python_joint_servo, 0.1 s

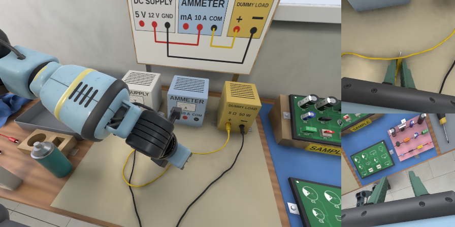R joints -48 78 124 121 105 -115 30, 303 -510 1065, 25 -4 -97, -15 -99 0, 49. L joints 136 28 -115 126 62 -62 82, 464 62 817, 39 -18 -91, -41 -91 0, 12. Torso joints 328. Base. Head 14 44. Camera 219 20 1232, 70 17 -69, 24 -97 0
right.servo_j([-0.835, 1.358, 2.168, 2.112, 1.833, -2.016, 0.531])
right.gripper.move(0.049)
left.servo_j([2.379, 0.491, -2.012, 2.192, 1.091, -1.077, 1.434])
left.gripper.move(0.012)
torso.move(0.328)
base.move(0.000, 0.000, 0.000)
head.move(0.244, 0.768)

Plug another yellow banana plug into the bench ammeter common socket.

left.servo_j([2.381, 0.504, -2.012, 2.222, 1.081, -1.088, 1.450])
left.gripper.move(0.000)
